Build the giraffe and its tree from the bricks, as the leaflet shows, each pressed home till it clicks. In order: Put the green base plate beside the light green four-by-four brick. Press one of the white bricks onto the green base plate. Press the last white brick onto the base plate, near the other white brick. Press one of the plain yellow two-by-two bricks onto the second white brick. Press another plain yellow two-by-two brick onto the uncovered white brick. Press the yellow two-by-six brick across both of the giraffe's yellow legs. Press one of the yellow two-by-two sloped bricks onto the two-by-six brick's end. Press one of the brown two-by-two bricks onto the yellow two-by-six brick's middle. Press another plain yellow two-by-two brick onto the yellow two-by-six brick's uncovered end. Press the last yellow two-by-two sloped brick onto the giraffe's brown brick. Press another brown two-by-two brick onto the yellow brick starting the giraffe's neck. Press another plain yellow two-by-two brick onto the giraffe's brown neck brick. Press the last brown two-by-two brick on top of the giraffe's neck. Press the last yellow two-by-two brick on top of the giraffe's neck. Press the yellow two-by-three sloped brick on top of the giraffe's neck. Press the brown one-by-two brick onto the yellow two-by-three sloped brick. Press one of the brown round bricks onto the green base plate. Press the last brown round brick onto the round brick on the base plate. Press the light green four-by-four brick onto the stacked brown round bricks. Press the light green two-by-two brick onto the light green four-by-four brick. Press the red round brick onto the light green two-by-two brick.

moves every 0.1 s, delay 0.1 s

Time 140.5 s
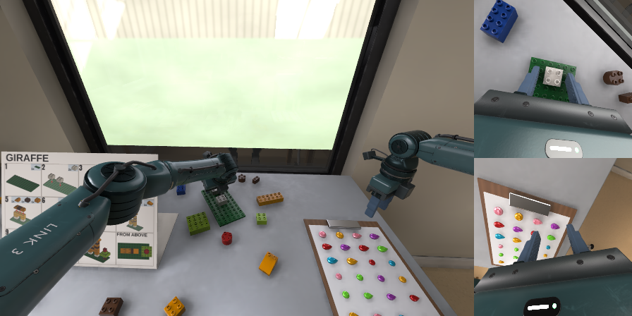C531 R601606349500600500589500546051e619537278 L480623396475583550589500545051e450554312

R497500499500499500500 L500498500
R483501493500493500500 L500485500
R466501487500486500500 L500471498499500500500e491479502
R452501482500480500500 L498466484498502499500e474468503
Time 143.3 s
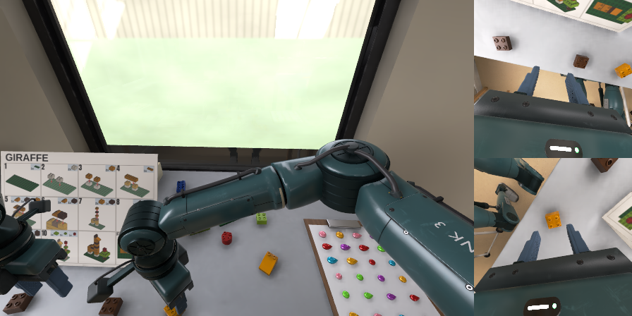C531 R468613296500600500424500564051e541540305 L412603296500600500600500495051e366547235

hold
hold
hold
R498515500500499500500
R496530500500498500500
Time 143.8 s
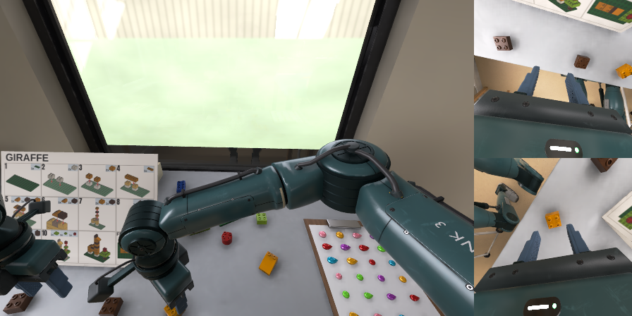C531 R468613296500600500424500565051e541540305 L411603296500600500600500495051e366547235

R496536499500498500500
R498529499
R500517500
hold
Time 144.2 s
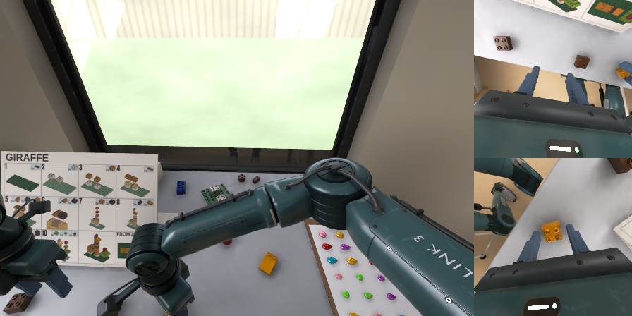C531 R467626296500600500422500563051e538548305 L411603296500600500600500495051e367547235

hold
hold
R500500500500500500460
R500500500500500500460
R500500500500500500460
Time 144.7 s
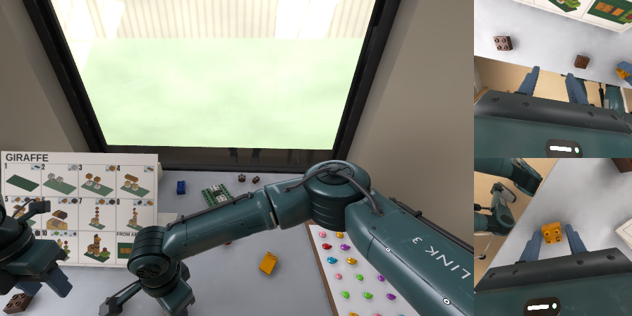C531 R467627296500600500422500563043e538549305 L411603296500600500600500495051e366547235

R500500500500500500462
hold
hold
R500492500
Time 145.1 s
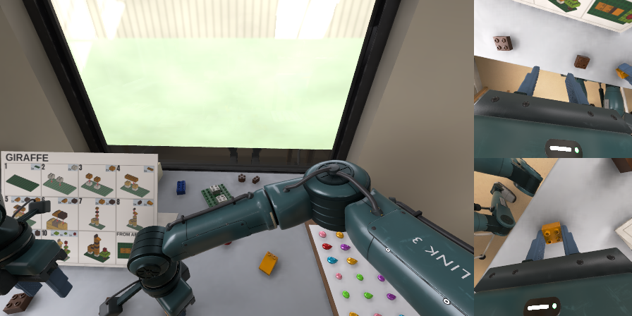C531 R467627296500600500422500563031e538549305 L411603296500600500600500495051e366547235

R500477500e501485501
R506467505500505500500e510478503 Le501500501
R517465515500513500500
R530473527500522500500
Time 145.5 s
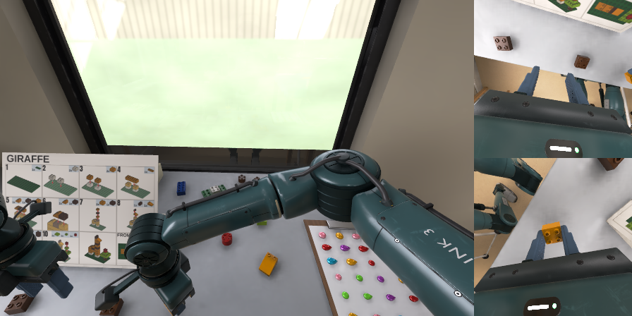C531 R469618297500600500426500567031e540544305 L411604296500600500600500495051e367547235

R541482536500529500500
R547491540500532500500
R549495541500532500500e546492500
R549495542500533500500
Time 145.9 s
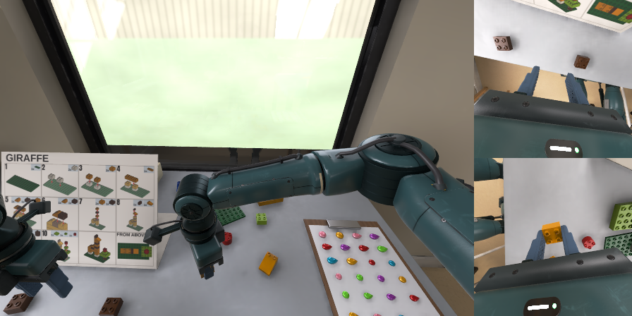C531 R486611312500600500459500591031e557539307 L411603296500600500600500495051e366547235

R548494542500533500500
R548495541500533500500
R550495542500533500500
R549495542500533500500e527495493
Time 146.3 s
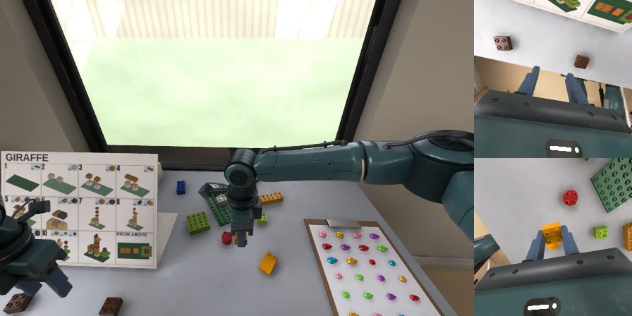C531 R503608328500600500500500600031e574537306 L411603296500600500600500495051e367547235

R548495541500533500500
R549494543500533500500
R549495542500533500500
R548495541501533500500
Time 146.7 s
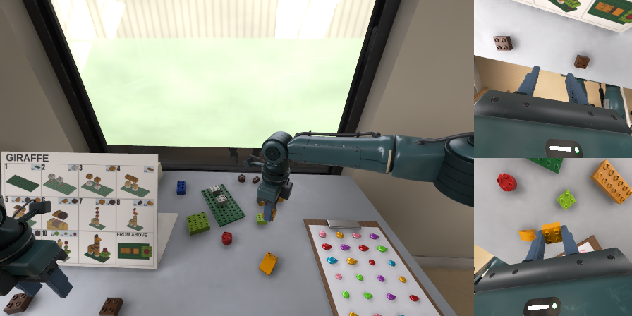C531 R526606348500600499552501585031e584536303 L411603296500600500600500495051e366547235

R548495540501533499500
R542495536500528500500e498499501
R534496529500523500500e495499502
R522497519501515499500
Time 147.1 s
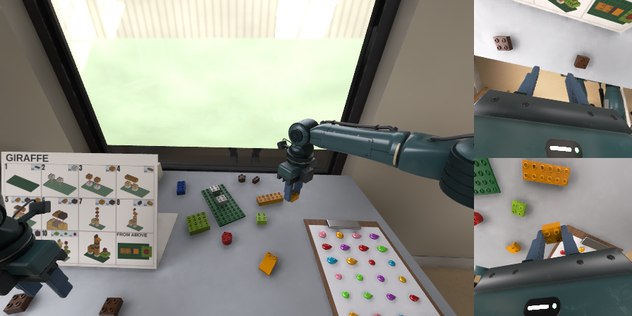C531 R543605362500600499581501558031e586537302 L411603296500600500600500495051e366547235

R509500507500506499500
hold
R499500500
hold
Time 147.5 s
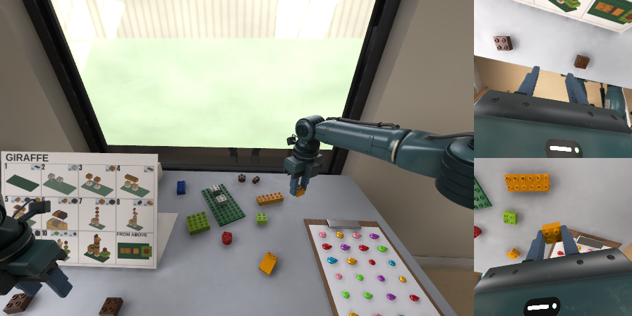C531 R549604367500600500589500546031e585537303 L411603296500600500600500495051e367547235

hold
hold
B501504500
B503508500
B505514500
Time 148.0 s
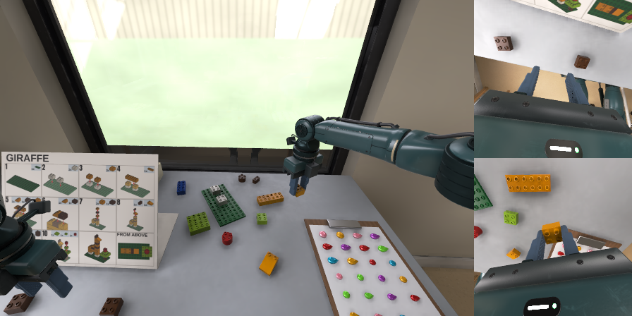C531 R548604367500600500588500547031e585537303 L411603296500600500600500495051e367547235

B506518500
B507522500
B509525499
B510528499
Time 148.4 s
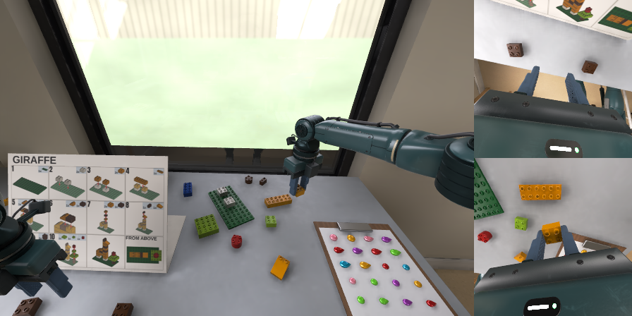C531 R548604367500600500588500547031e586537302 L411603296500600500600500495051e368547235

B511531499
B512534500
L500500500 B513537500
B513538500
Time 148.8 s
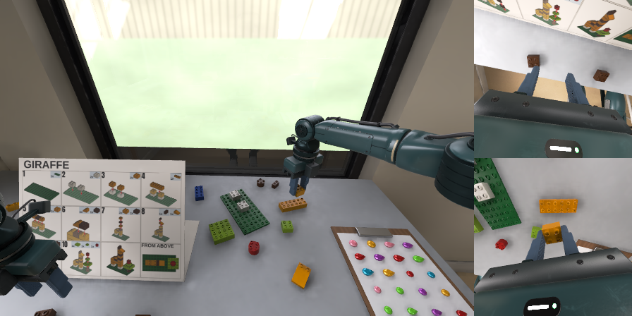C531 R548604367500600500588500547031e587537302 L411603296500600500600500495051e368547235

B513539499
B513539499
B514539499
B514539500
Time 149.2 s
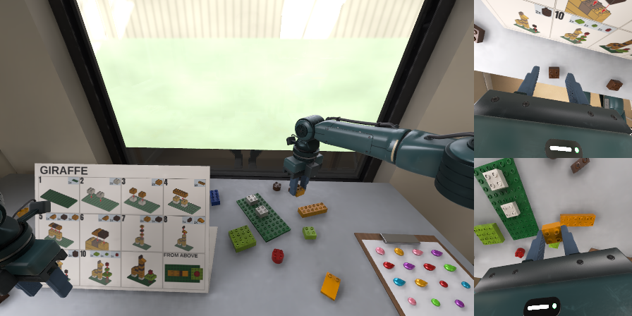C531 R549604367500600500588500547031e587537302 L411603296500600500600500495051e369547234

B513538500
B512536500
B511533499
B511531499
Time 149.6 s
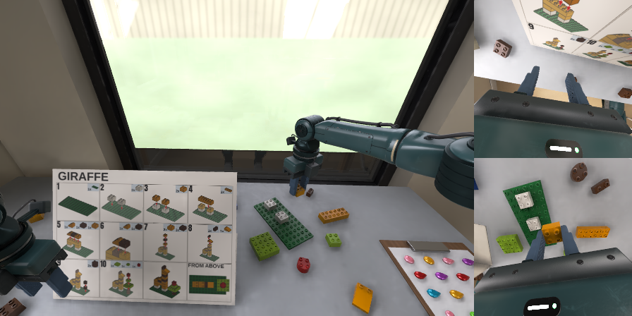C531 R548604367500600500588500547031e587537302 L411603296500600500600500495051e368547235

B510528500
B509524500
B507521500
B506517500
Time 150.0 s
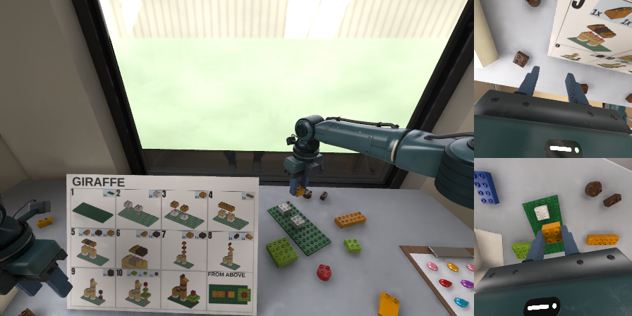C531 R549604367501600500588500547031e586537302 L412603296500600500600500495051e368547235

B504512500
B503508500
hold
hold
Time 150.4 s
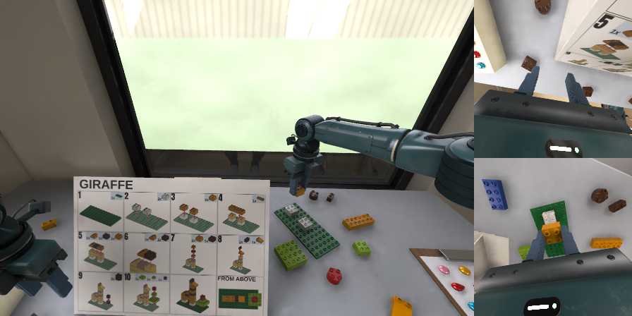C531 R549604367500600500588500547031e585537302 L411603296500600500600500495051e367547235

hold
hold
hold
R500513499
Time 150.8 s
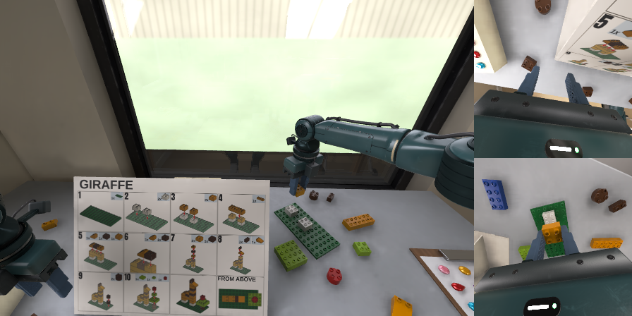C531 R549604367500600500588500547031e585537303 L411603296500600500600500495051e367547235

R501524498
R501521498500501500500
hold
hold
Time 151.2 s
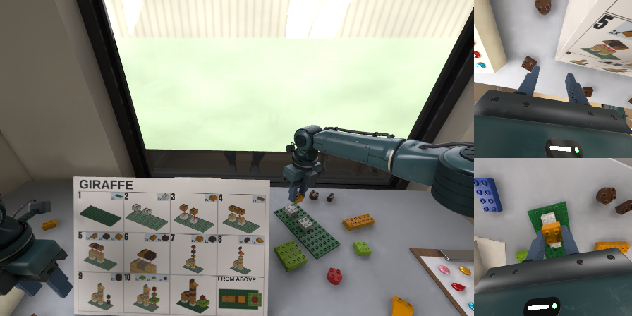C531 R549611367500600500589500546031e585541303 L411603296500600500600500495051e366547235

hold
R496507499500499500500
R492514499
R493518500500499500500
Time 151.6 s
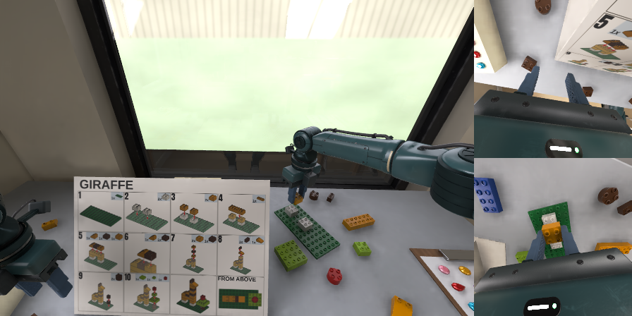C531 R548612367500600500589500547031e585541303 L411603296500600500600500495051e366547235

R498516500
R500512500
R500509500
R500507500
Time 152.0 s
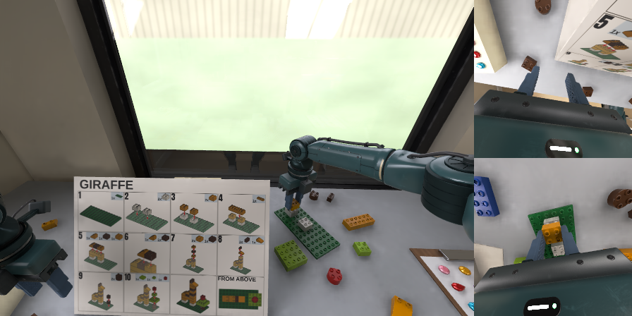C531 R546618367500600500588500547031e583545303 L411603296500600500600500495051e366547235

R500506500
R500508500
R500511500
R500515500
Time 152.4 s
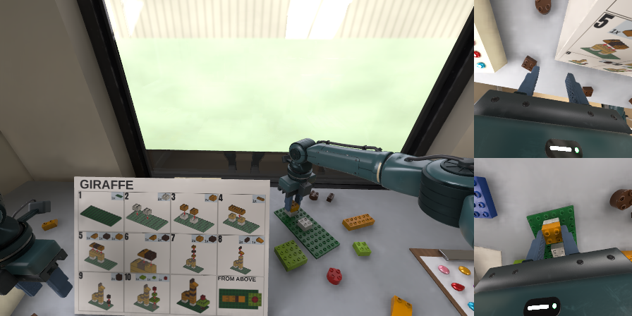C531 R547620367500600500588500547031e583546304 L411603296500600500600500495051e367547236

R500516500
R500516500
R500515500
R500509500e500500500
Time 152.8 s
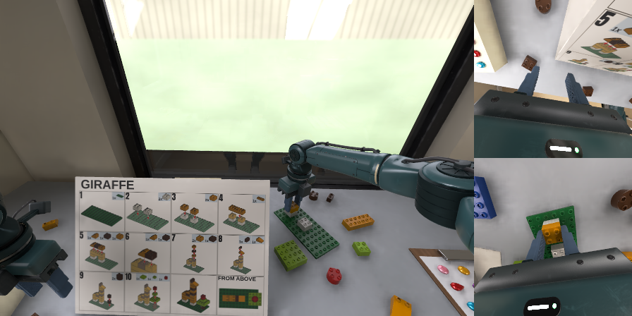C531 R547621367500600500588500547031e582548304 L411603297500600501600500495051e367547236

R500502500e501496500
R500501500
hold
hold
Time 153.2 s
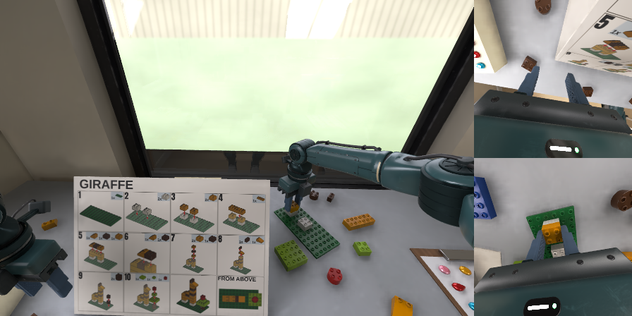C531 R547621367500600500588500547031e583546304 L411603296500600500600500495051e366547235

hold
R500501499500500500521
hold
hold
hold
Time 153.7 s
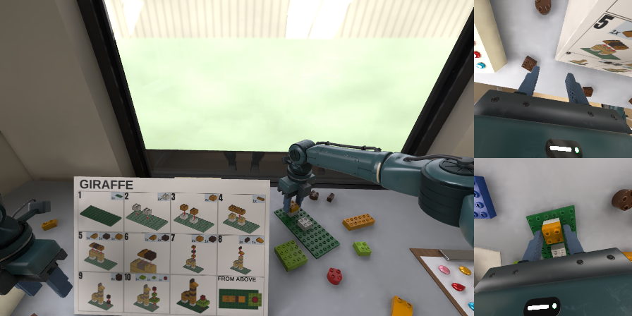C531 R546621366500600500588500547045e583546303 L411603296500600500600500495051e367547235

R500497501 L500497500
R500484501 L500479500
R501471500500498500500 L500458500501501500500
R505469500500487500500 L500442500
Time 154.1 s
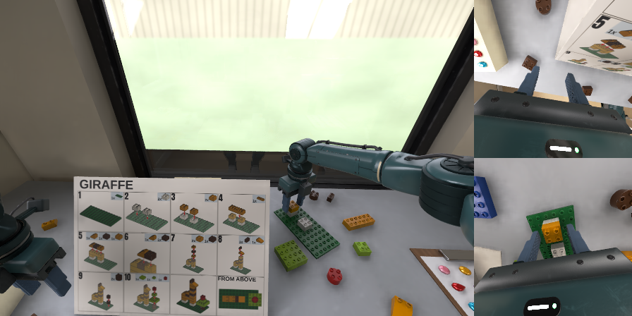C531 R547619367500600500588500547052e583545303 L411600296500600500600500495051e367547235

R511476500500475500500 L500436501501501500500
R517488501500465500500e510493496 L500433507502501500500e500492510
R521498502500459500500e510498496 L498435515503502499500e502480524
R523505502499457499500e510504496 L494446532505504500500e505474529
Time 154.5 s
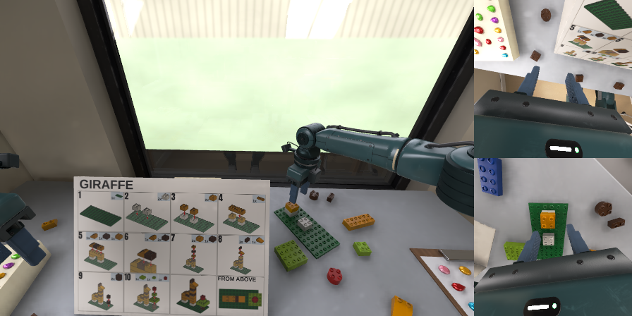C531 R551608367500600500569500572052e587540302 L411573297500600504600500494051e367544240

R524508502499456499500e510506496 L491457550507505500500e507469531
R524509502500456500500e510506496 L489473561509506499500e508476530
R522507502500458500500 L488483567510506499500e510479530
R519506501500465500500 L487489569510506499500e511482529
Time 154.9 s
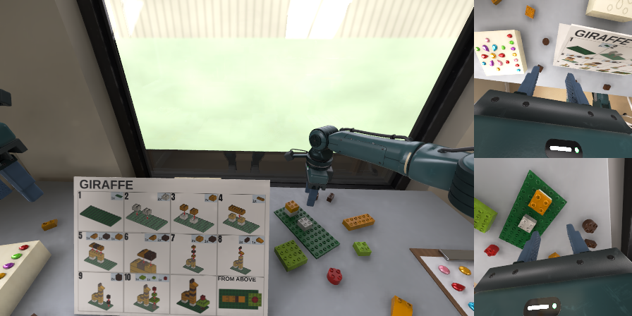C531 R560611368500600500513500599052e591542300 L408555315502599512599499487051e369533252

R515505501500473500500 L486490571510506499500e514482532
R508502501500485500500 L487492571510506499500e516485533
R503501500500494499500 L487498568510506499500e517488532
R500500500 L488516560510505499500
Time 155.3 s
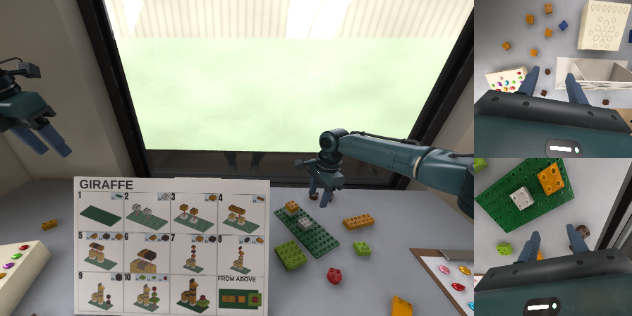C531 R567613368499600500474500597052e594543299 L403550344506597525598499478051e375526265

L490536550509505499500
L494554531507503499500
L497565514504502499500
L499570503503501500500
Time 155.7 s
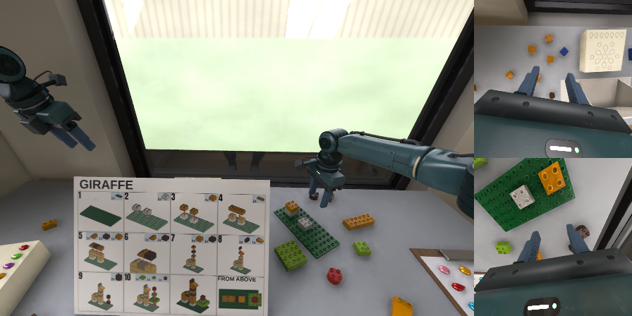C531 R567613368500600500473500596052e594543299 L400562364511593535596500472051e378528273

L499570500502501500500e494519494
L500570500502501500500e496518496
L500567500e499517501
L500560499501501500500e501515504
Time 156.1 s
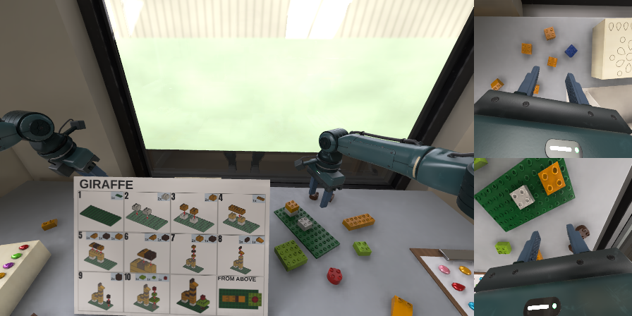C531 R567613368500600500473500596052e594543299 L400591366512592537595500470051e376537272

L499547500
L500527500501500499500
hold
L500500499501500500500
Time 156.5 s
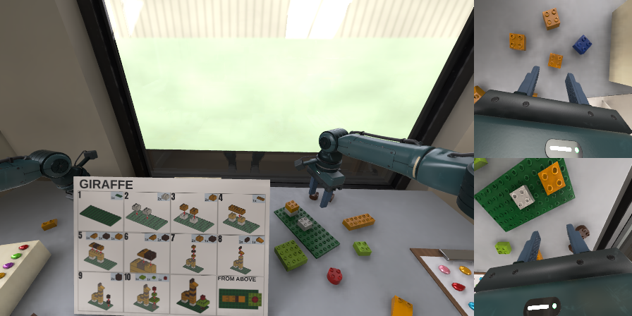C531 R567613368500600500473500596052e594543299 L400612365513592538595500469051e377542273

L500499500
hold
hold
hold
L504509507
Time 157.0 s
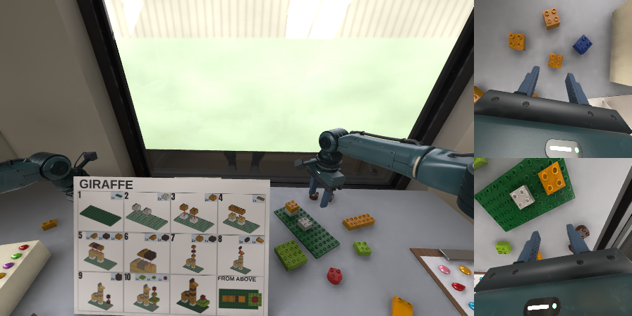C531 R567613368500600500473500596052e594543299 L400612365513591539595500469051e376542273

L508519514500499500500
L508524514
L504521511
L502520509
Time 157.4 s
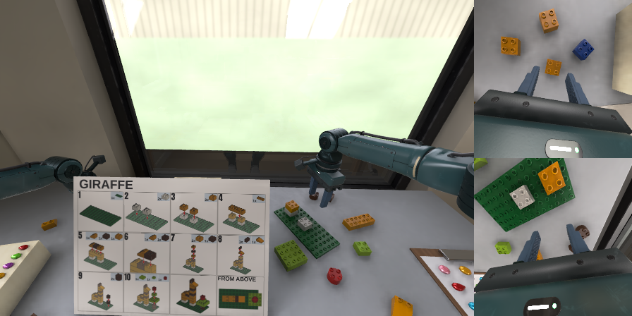C531 R567613368500600500473500596052e593543299 L402618370512591539595500470051e379544278

L503520509
L502513505
L501504502
hold
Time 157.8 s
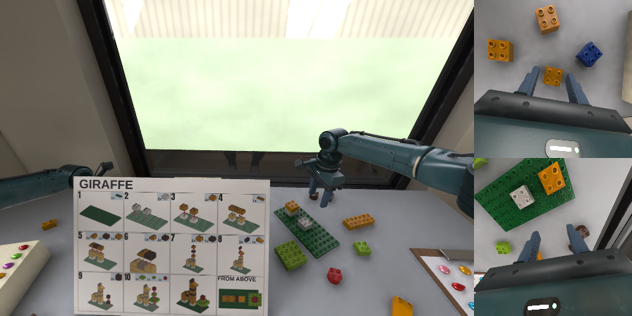C531 R567613368500600500473500596052e594543299 L403625373512591539595500470051e383548282

hold
L500500500500500500460
L500500500500500500460
L500500500500500500460
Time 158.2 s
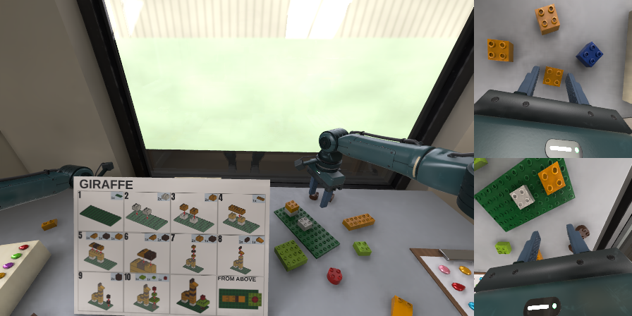C531 R567613368500600500473500596052e594543299 L403625373512591539596500470047e383548282

L500500500500500500460
L500500500499500500466
hold
L500497499500500500500
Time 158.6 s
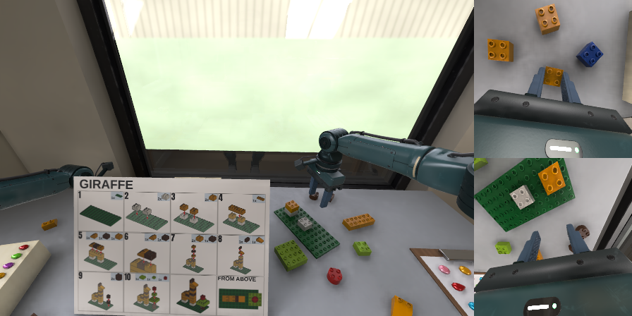C531 R567613368500600500473500596052e594543299 L403625373512592538596500470031e383548282

L498485493
L497470489e488484485
L501455496500498500500
L510448507500497500500
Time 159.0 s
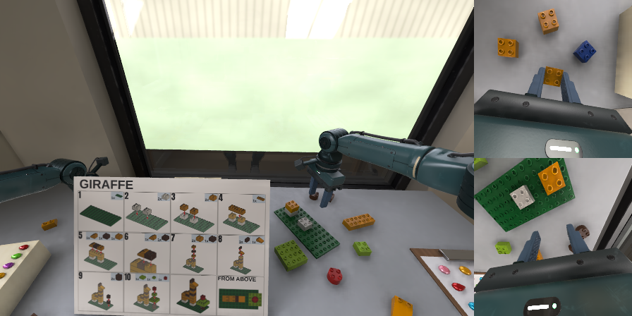C531 R567613368500600500473500596052e594543299 L402617370512591539596500471031e380545279

L524454522500494500500
L537466532499491500500
L549476533499489500500e534485538
L556482524500488500500e534484533
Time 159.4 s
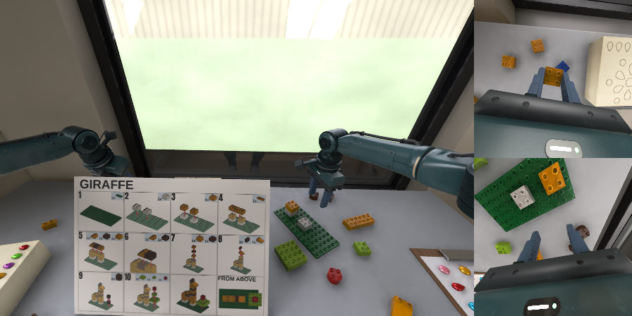C531 R567613368500600500473500596052e594543299 L411601378509591539598500478031e385539285

L560483511501488500500
L562483500501488500500
L562483493500489499500
L562483490500489499500e529484516
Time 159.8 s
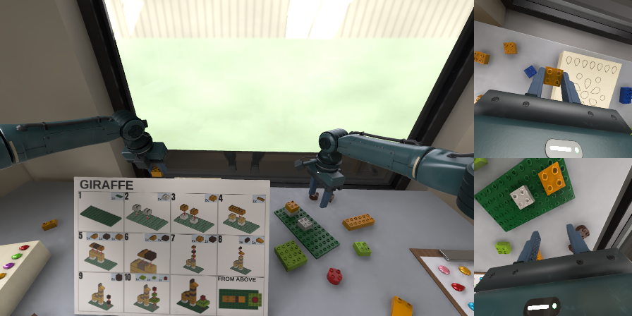C531 R567613368500600500473500596052e594543299 L436593384501591541600500496031e398532296

L562483488500489499500e535480517
L562483488500489500500
L563482488499489500500
L562483488499489500500
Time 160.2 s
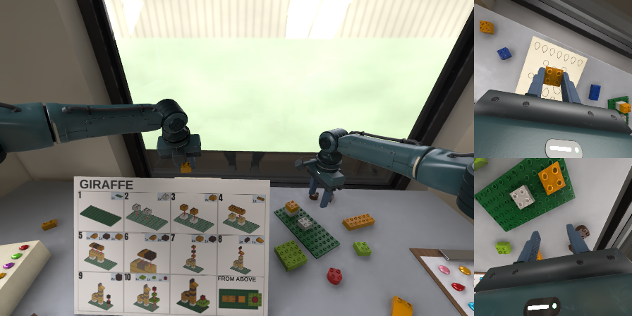C531 R567613368500600500473500596052e594543299 L465585378494591540599500514031e412525303

L561483488500489499500e550488512
L563482488500489499500e554488508
L562482488500489500500e558491505
L562484488500489500500e561496502
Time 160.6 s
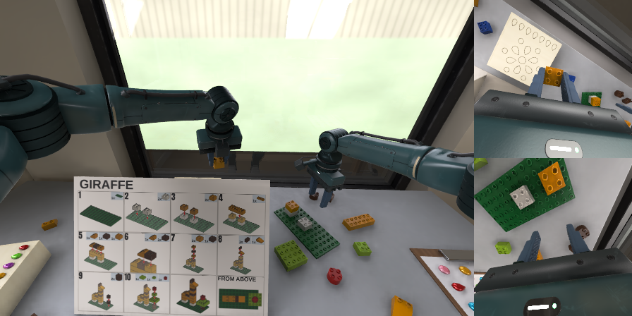C531 R567613368500600500473500596052e594543299 L491578373488592538596500530031e433520308

L562491488500489500500e564501498
L558502488500489500500
L541519491501492500500
L523531495501495499500
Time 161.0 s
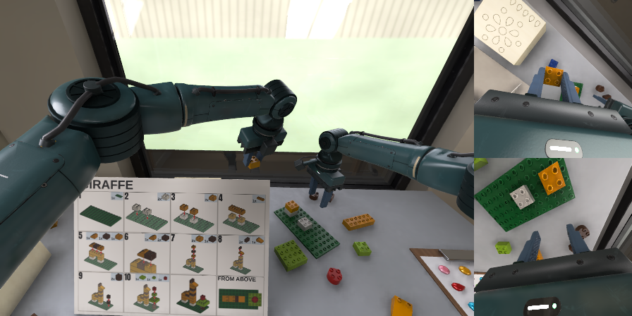C531 R567613368500600500473500596052e593543299 L513575368482592536590501543031e459521308

L508523499500498499500
L502509500
hold
hold
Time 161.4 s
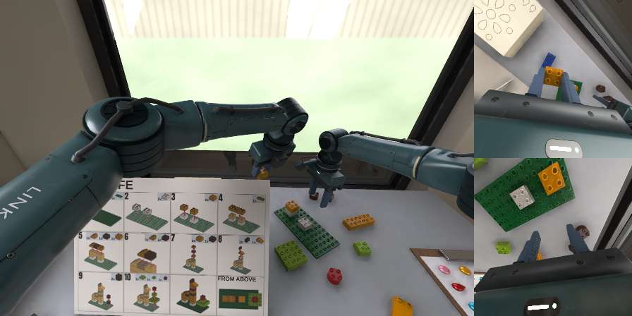C531 R567613368500600500473500596052e593543299 L519584367481592536588500547031e466526308

hold
B499496500
B497490500
B494482500
B491476500
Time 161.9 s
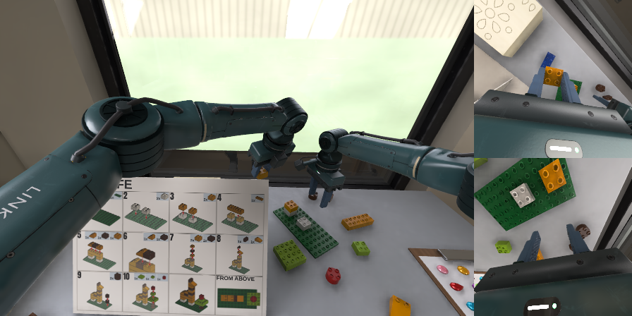C531 R567613368500600500473500596052e594543299 L519584367481592536588500547031e466526307

B490471500
B489468500
B488465500
B488465500
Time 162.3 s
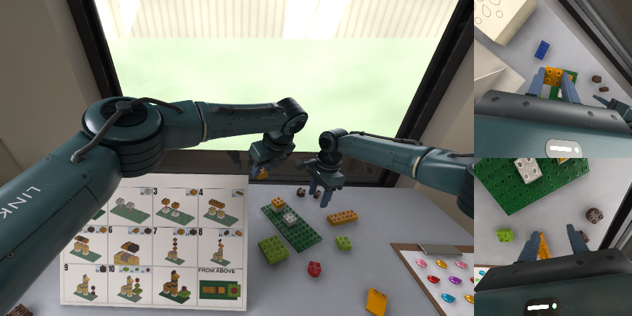C531 R567613368500600500473500596052e594543299 L519584367481592536588500547031e466526308

B488466500
B489469500
B491474500
B493480500
